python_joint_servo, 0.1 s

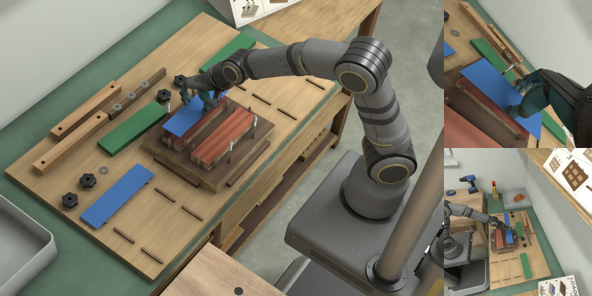R joints -37 18 -32 113 14 15 -2, 528 66 122, 0 0 -100, 100 -1 0, 40, tips 12 14 104, 17 65 106, 4 68 105. Torso joints 495. Base. Camera -124 963 1326, 34 -53 -78, -80 -59 6
arm.servo_j([-0.647, 0.313, -0.558, 1.979, 0.242, 0.262, -0.043])
arm.gripper.move(0.040)
arm.move_thumb(0.012, 0.014, 0.104)
arm.move_index(0.017, 0.065, 0.106)
arm.move_middle(0.004, 0.068, 0.105)
torso.move(0.495)
base.move(0.000, 0.000, 0.000)

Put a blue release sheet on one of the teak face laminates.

arm.servo_j([-0.629, 0.319, -0.540, 1.989, 0.257, 0.238, -0.058])
arm.gripper.move(0.026)
arm.move_thumb(0.013, 0.024, 0.103)
arm.move_index(0.017, 0.058, 0.105)
arm.move_middle(0.004, 0.065, 0.105)
